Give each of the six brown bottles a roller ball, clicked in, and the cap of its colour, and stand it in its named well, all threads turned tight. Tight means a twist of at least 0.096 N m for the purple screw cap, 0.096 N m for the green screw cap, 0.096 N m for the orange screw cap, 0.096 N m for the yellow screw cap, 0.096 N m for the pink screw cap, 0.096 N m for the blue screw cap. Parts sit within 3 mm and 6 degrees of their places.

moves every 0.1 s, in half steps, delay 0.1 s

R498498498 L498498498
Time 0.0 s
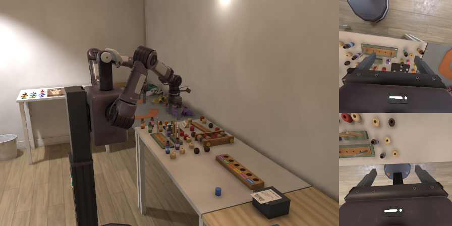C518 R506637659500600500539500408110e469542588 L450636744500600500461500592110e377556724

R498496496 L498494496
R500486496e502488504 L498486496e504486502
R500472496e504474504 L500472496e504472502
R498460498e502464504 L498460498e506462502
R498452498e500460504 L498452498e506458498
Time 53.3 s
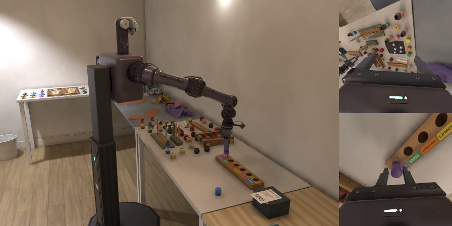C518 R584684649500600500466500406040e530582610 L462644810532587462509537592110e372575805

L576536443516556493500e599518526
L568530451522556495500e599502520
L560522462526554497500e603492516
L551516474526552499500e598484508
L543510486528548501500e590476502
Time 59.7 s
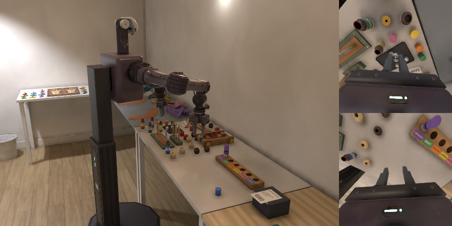C518 R541661642500600500584500446040e507571580 L484677789510599498526499597017e414579810

R498498500 L430464441498464490500
L425490439498464490500
L432518445498462490500
R498498500 L448536458500462490500
L463538470500468492500
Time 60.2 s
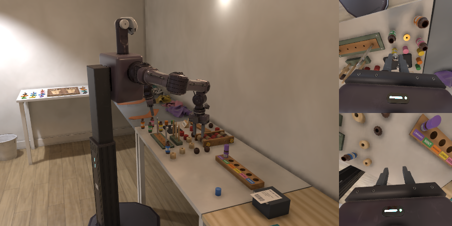C518 R541661642500600500584500446040e507571581 L466673774520598503490500599017e394578811

L477530481500474494500
L486516491500484496500
hold
hold
hold
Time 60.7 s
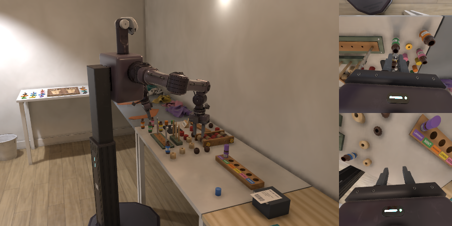C518 R541661642500600500584500446040e507571581 L462678771523597506473500596017e391582810

L496512498e508498502
L494522498
L494516500
L494508500
hold
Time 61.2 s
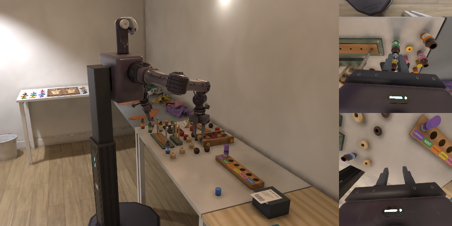C518 R541661642500600500584500446040e507571581 L461682771523597506474500596017e391582810

L494502498
L494502498
L496502498
L498504500498500504500
L498504500498500508500
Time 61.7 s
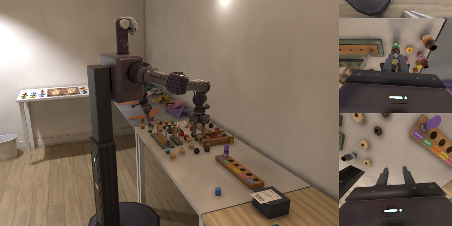C518 R541661642500600500584500446040e507571581 L461683771523597506473500596017e391582810

hold
L498500500500500502500
L498500500
hold
L498498500500500502500
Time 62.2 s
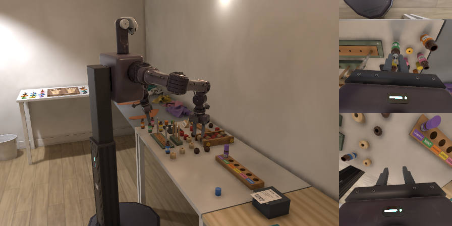C518 R541661642500600500584500446040e507571581 L461683771520598505473500596017e394583810

L500500500497500512500
L502502500493500520500
L504504502493500524500
L502504502493500524500
L498506500495500516500
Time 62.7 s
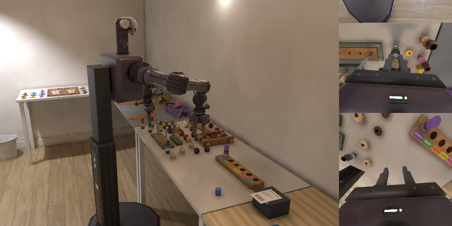C518 R541661642500600500584500446040e507571581 L462684771505600501474500596017e402584811

L492510500
L490516502500500502500
L488520501
hold
L488520501
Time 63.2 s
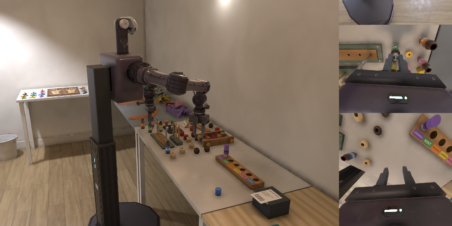C518 R541661642500600500584500446040e507571581 L462684771500600500474500596017e407584810

hold
hold
L494510502
L498502500500500500515
L498500500
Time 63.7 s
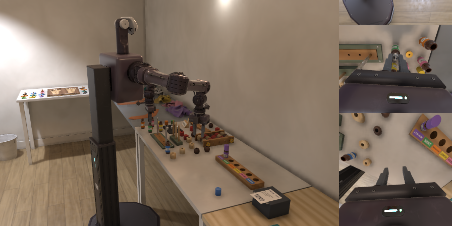C518 R541661642500600500584500446040e507571581 L462684771500600500474500596017e407584810

hold
hold
hold
hold
L498496502
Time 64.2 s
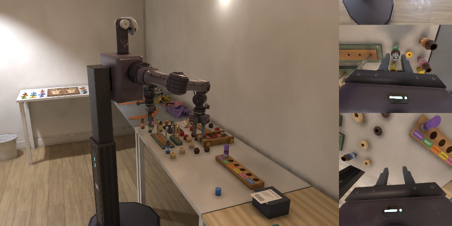C518 R541661642500600500584500446040e507571580 L462684771500600500474500596032e407584810

L504478508500494500500
L515460517500486500509
L538464542500478500500
L561476569500474500500e528484501
L576490585500472500500e540488500
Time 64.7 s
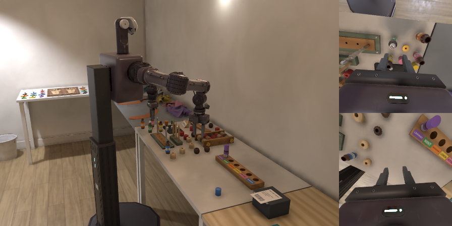C518 R541661642500600500584500446040e507571580 L468678778500600500462500592041e407582811

L582500590500470500500e554500494
L582508592500470500500e560504491
L582512592500472498500e569508485
L580518589500472498500e575512479
L576524585502470498500e585516472
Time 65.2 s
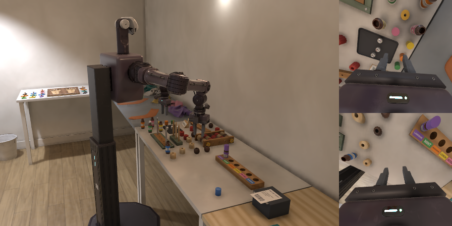C518 R541660642500600500584500446040e507571580 L492679802500600499438500578041e422581809

L567534577502470500500
L551544560502472500500
L529546535502476498500
L509542514502480498500
L498524504502488498500
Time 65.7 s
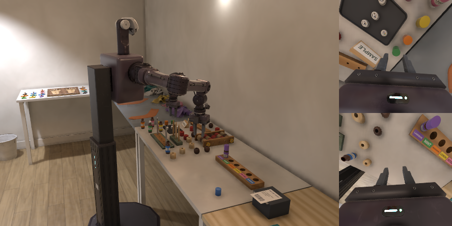C518 R541661642500600500584500446040e506572580 L507690818500600500420500560041e441588799

L494508500
L496500500500500500500
hold
hold
L496532498
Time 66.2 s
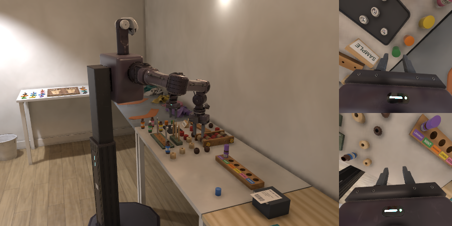C518 R541661642500600500584500446040e506572580 L507692818500600500418500557041e443590797

L494562498
L492554500
L496528500
L496512500
hold
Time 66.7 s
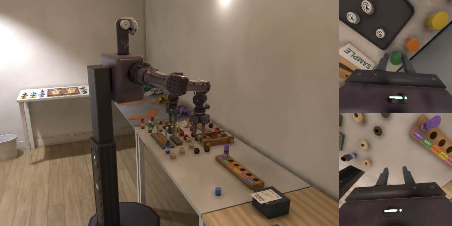C518 R541661642500600500584500446040e506572580 L507703818500600500418500557041e447596792

hold
L496498498500500500460
hold
hold
hold
hold
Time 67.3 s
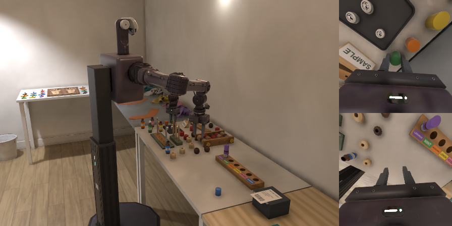C518 R541661642500600500584500446040e506572580 L507703818500600500418500557028e447597792

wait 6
L494498498
hold
hold
L496498500
L496494500
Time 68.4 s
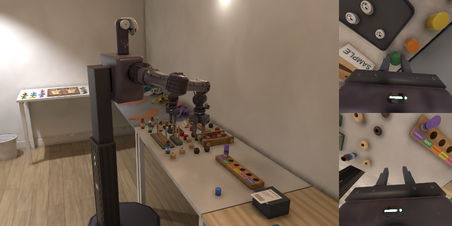C518 R541661642500600500584500446040e506572580 L506703818500600500418500557028e447597792

L496472500502502498500
L496446498502504498500
L488418491502506498500e460450540
L477402481504510496500
L460400462504510496500
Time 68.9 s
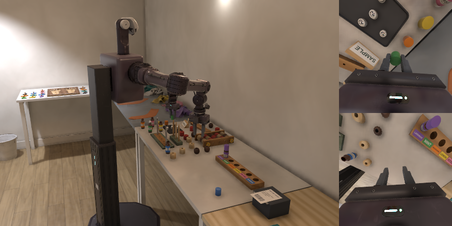C518 R541661642500600500584500446040e506572580 L505689817502600502420500560028e440590799

L444412442504510496500
L431432427504510496500
L421452417504510498500
L418470410502510498500
L416484406502510496500
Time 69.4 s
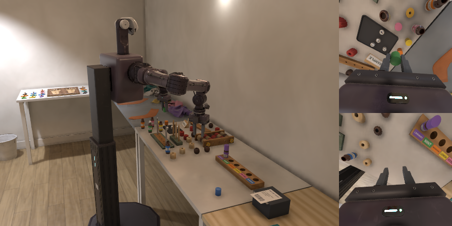C518 R541661642500600500584500446040e506572580 L488670799507600507426500567028e417580810

L414496406504510496500
L416504408504512496500
L425518419502512496500e470506497
L439530433502510496500
L456534454502508496500
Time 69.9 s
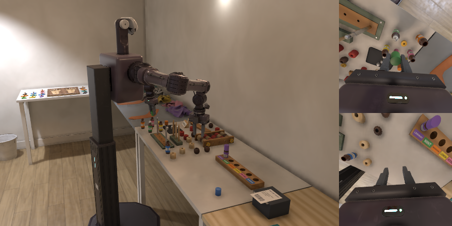C518 R541660642500600500584500446040e507571580 L466671776511599510433500575028e402581811

L471530471502508498500
L485518487
hold
L498500500
hold
hold
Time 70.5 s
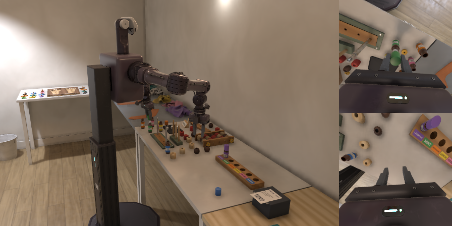C518 R541661642500600500584500446040e507571581 L461677771513599511437500577028e400584811

hold
hold
L500500502
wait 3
L498514498
L496526498
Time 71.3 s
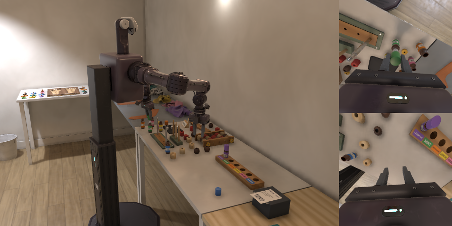C518 R541661642500600500584500446040e507571580 L461677771513599511437500577028e400584811

L496526498500500498500
L494520498
L496512498
L498508500
L502504502
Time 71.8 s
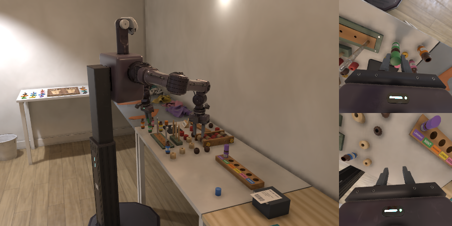C518 R541661642500600500584500446040e507571580 L461683770514598511437500577028e400587810

L506502506
L504502504496500506500
L500502502490500512500
L498500500485500517500
L496500498485500519500
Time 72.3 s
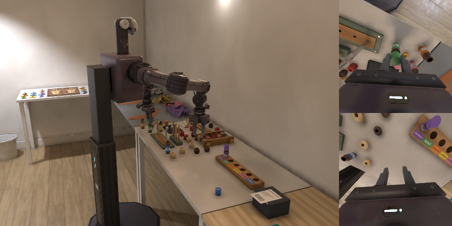C518 R541661642500600500584500446040e507571581 L462684771509599507437500577028e402587810

L496500498491500512500
hold
hold
hold
hold
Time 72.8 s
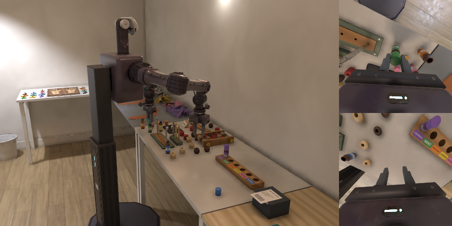C518 R541661642500600500584500446040e507571580 L462684771500600500437500577028e405587810

L498498500500500500510
L498498500500500500507
hold
L498500500
hold
hold
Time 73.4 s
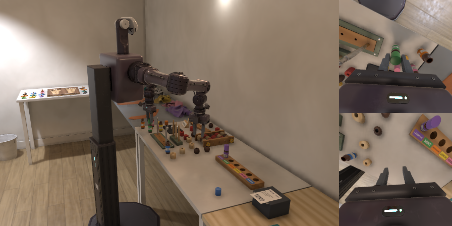C518 R541661642500600500584500446040e507571580 L462684771500600501437500577035e405587810

L498500500500500500465
hold
hold
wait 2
L496504500
L494508502500506500500
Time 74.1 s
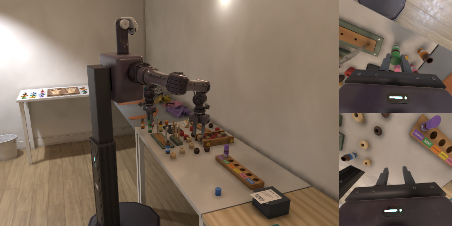C518 R541661642500600500584500446040e507571580 L462684771500600501437500577028e405587810

L494510502500544500500e504494502
L494510502500590502500e512490503
L494510500500614502500e514492501
L494510500500618502500e512494501
L494510500500620502500e514494501
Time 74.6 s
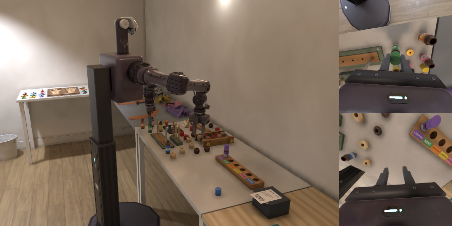C518 R541661642500600500584500446040e507571581 L462684771500600500499500600028e406585810

L494510500500620502500e514494501
L494510500500620500500e510494500
L494510500500620500500e510492500
L494510500500618502500e514492501
L494510500500618502500e514492501
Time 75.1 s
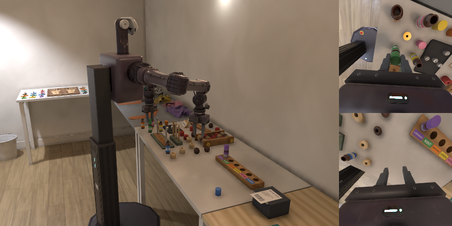C518 R541661642500600500584500446040e507571581 L462684771500600500590500544028e408582811

L494510500500620500500e510492500
L494510500500620500500e510492500
L494510500500620502500e516490501
L494510500500620502500e514492501
L492510500500620502500e512492501
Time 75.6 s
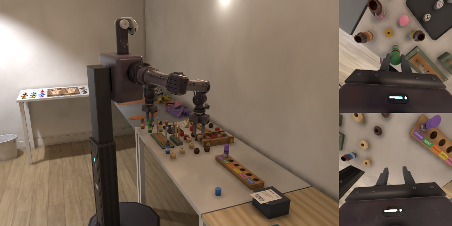C518 R541661642500600500584500446040e507571581 L462684771500600501579500438028e411578811

L492510500500618500500e514488499
L492510500498618502500e516488499
L492510500500620502500e520488497
L492510500500620502500e510500498
L492510500500620502500e504508498
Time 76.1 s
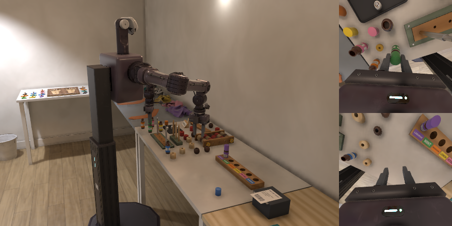C518 R541661642500600500584500446040e507571581 L462684771500600501479501402028e414574811

L492510500498620502500
L492510500498620502500e502502502
L492510500500618502500e504506500
L492510502500612502511e510498498
L494506502500574502500e510494500
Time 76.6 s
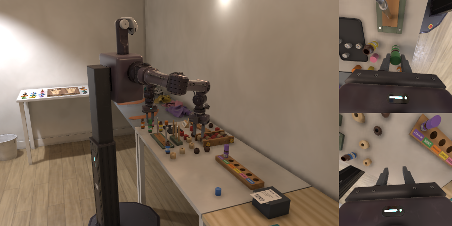C518 R541661642500600500584500446040e507571581 L462685771500600501403500476028e414574811

L496502500500524500500
L498500500500462500500
L500496500500410500500
L498498500500388500500e494514500
L498500500500382498500
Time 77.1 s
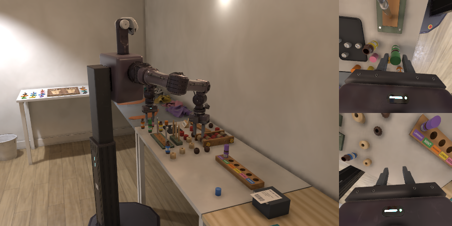C518 R541661642500600500584500446040e507572580 L462685771500600500411500454039e414575811

L498500500500382498500
L496500502498382500500e492510500
L498498502500382500500
L500498500500382500500
L498500498500382500500
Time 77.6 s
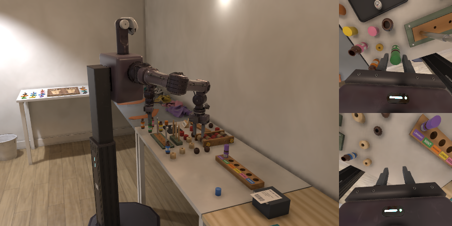C518 R541661642500600500584500446040e507572580 L462685771500600500503500400039e411579811

L496500500500382500500
L496500502500382500500e494508500
L498500500500382498500
L498500500500382498500
L498500500500382500461
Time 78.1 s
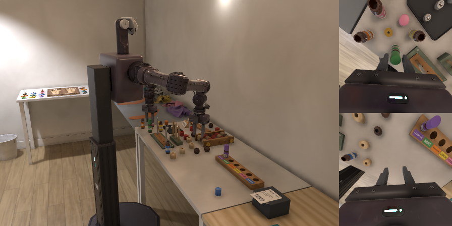C518 R541661642500600500584500446040e507571580 L462685771501600500591499459039e408582811

L498500500500382500500
L498500500500388500500e502506498
L498498500500428500500
L498498500500474500500
hold
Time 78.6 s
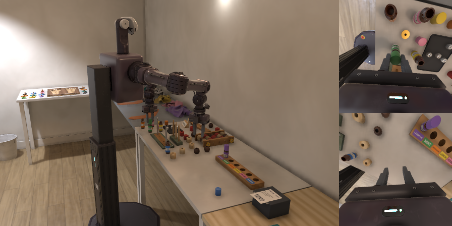C518 R541661642500600500584500446040e507571580 L462685771500600500590500544028e407585810

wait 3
L496504500
L494508500500508500500
L492508500500550502500
L492508500500594502500
L492508500500614502500
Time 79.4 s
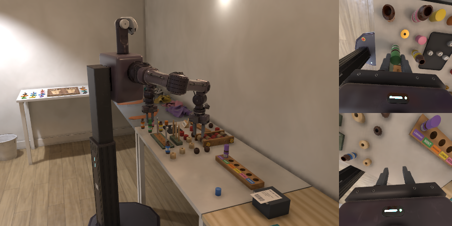C518 R541661642500600500584500446040e507571580 L462685771500600501595500530028e407585810

L492508502500618502500e512488503
L492508502500620502500
L492508502500620502500
L494508502500618502500
L494508502500620502500e514488503
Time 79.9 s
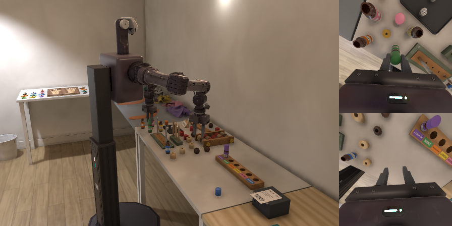C518 R541661642500600500584500446040e507571581 L462685771500600500570500429028e408582811

L494508502500620500500e516484501
L494508502500620502500
L494508502500620502500
L494508502500620500500
L494508500500618500500
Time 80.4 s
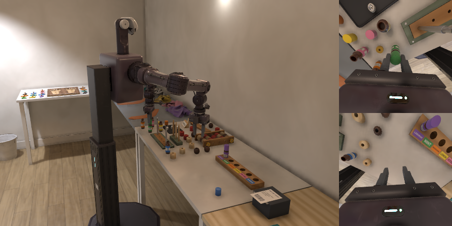C518 R541661642500600500584500446040e507571581 L462685771500600500466500406028e411578811

L494508500500618502500e522486499
L494508500500620502500e524482499
L494508500500612500512e518486497
L496504500500570500500
L498500500500518500500
